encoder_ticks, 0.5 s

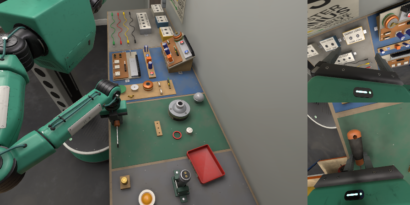R joints 73 57 -88 131 74 -87 -44, 415 -228 815, -1 -1 -100, 88 47 -1, 29. L joints 141 88 -119 111 100 -109 24, 428 524 1055, 0 0 -100, 0 -100 0, 110. Torso joints 561. Base. Camera 709 -579 1497, -19 59 -78, 95 32 0
2875,2698,1044,3536,2895,1056,1547,29,3647,3046,689,3309,3181,808,2325,110,561,0,0,2048

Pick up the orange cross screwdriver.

2903,2701,1068,3549,2938,1028,1551,0,3630,3015,698,3319,3228,841,2367,74,562,0,0,2048
